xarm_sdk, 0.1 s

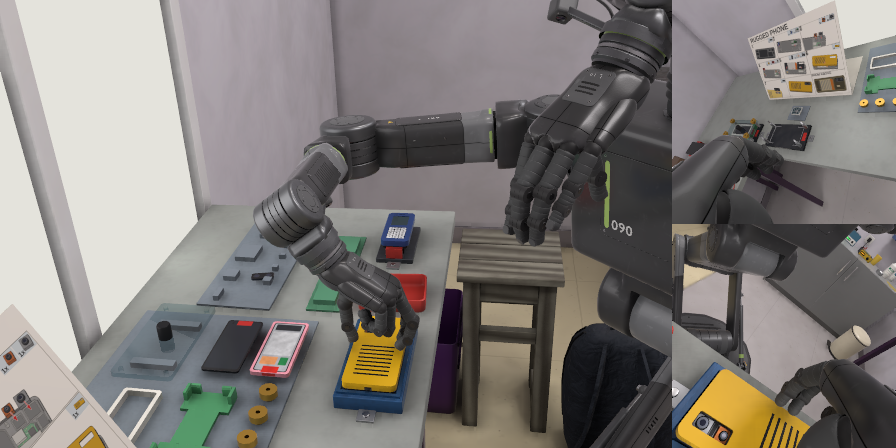R 443 -172 60, 0 0 -100, -69 72 0, 53, tips 15 14 124, 24 82 126, 6 82 126, -10 41 65, -22 39 59. L 399 96 342, 0 0 -100, -100 0 0, 96, tips 15 12 123, 21 -106 124, 4 -106 125, -13 -107 122, -28 -104 102. Base. Camera 915 527 660, -46 -77 -45, -84 54 -7
right.set_servo_cartesian([443.1, -171.8, 59.8, 180.0, -0.1, -136.0])
right.set_gripper_position(465)
right.move_thumb(14.9, 14.2, 124.3)
right.move_index(23.8, 81.7, 125.9)
right.move_middle(5.7, 81.8, 125.6)
right.move_ring(-10.2, 40.6, 65.5)
right.move_little(-21.7, 39.2, 59.3)
left.set_servo_cartesian([398.8, 95.7, 342.2, 179.8, 0.1, -90.0])
left.set_gripper_position(850)
left.move_thumb(15.1, 12.0, 123.1)
left.move_index(21.1, -105.7, 124.2)
left.move_middle(4.0, -106.2, 125.3)
left.move_ring(-12.5, -106.9, 121.5)
left.move_little(-28.1, -104.4, 102.2)
base.move(0.0, 0.0, 0.0)

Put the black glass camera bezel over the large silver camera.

right.set_servo_cartesian([441.9, -171.5, 74.7, 180.2, 0.0, -136.0])
right.set_gripper_position(470)
right.move_thumb(14.8, 13.0, 124.3)
right.move_index(23.8, 81.3, 125.7)
right.move_middle(6.7, 81.5, 125.4)
right.move_ring(-10.3, 40.6, 64.9)
right.move_little(-20.9, 39.3, 58.8)
left.set_servo_cartesian([397.0, 96.0, 342.8, 179.9, 0.1, -90.0])
